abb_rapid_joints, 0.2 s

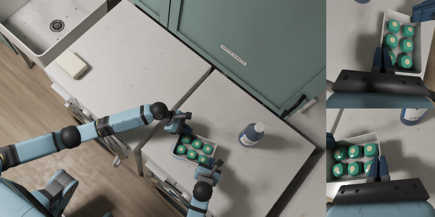R joints 33 40 -21 102 -136 62 8, 711 -354 82, 77 26 -58, 32 -95 0, 3. L joints 57 -15 -32 54 52 -63 143, 754 -192 81, 26 -78 -57, -95 -31 0, 3. Torso joints 214. Camera 341 -330 1497, 28 19 -94, 66 -75 4
T_ROB_R: MoveAbsJ [33.0,39.8,-20.9,101.9,-136.2,61.9,8.1], vmax, fine, tool0;
T_ROB_R: g_MoveTo 2.6;
T_ROB_L: MoveAbsJ [56.7,-14.7,-32.5,53.8,52.4,-62.8,142.5], vmax, fine, tool0;
T_ROB_L: g_MoveTo 2.7;
Set_torso [213.7];

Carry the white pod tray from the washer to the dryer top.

T_ROB_R: MoveAbsJ [34.5,40.0,-21.0,102.4,-136.1,63.9,8.7], vmax, fine, tool0;
T_ROB_R: g_MoveTo 0.0;
T_ROB_L: MoveAbsJ [58.0,-14.2,-33.6,54.5,52.9,-63.4,144.4], vmax, fine, tool0;
T_ROB_L: g_MoveTo 0.0;
